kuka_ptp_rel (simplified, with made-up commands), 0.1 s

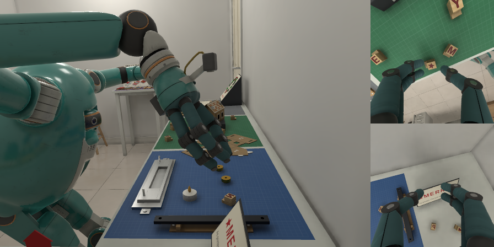R joints 94 120 -62 110 -100 69 -43, 497 -564 227, 49 -37 -79, -45 -88 13, 33, tips 0 -26 145, 12 25 147, -12 25 147. L joints 52 91 -20 111 -88 93 -94, 444 394 60, 0 0 -100, -64 -77 0, 32, tips 0 25 146, 12 -24 147, -12 -24 147. Torso joints 385. Base. Camera 424 -937 379, 6 96 -26, 99 -8 -6

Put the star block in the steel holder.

R: GRIP(34.1)
L: PTP_REL {A1 -0.69, A2 0.05, A3 -0.18, A4 0.57, A5 -0.83, A6 -0.73, A7 0.32}
L: GRIP(31.7)
